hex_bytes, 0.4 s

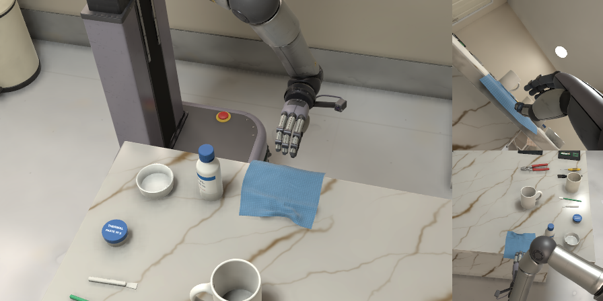R 66 982 849, -23 57 -79, -16 -82 -55, 29, tips 15 34 104, 18 75 105, 3 76 105, -11 77 103. Camera 995, -5 75 66, 100 7 0

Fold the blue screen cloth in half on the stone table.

80080080080080080089F80080080080684D80180080080080080F802
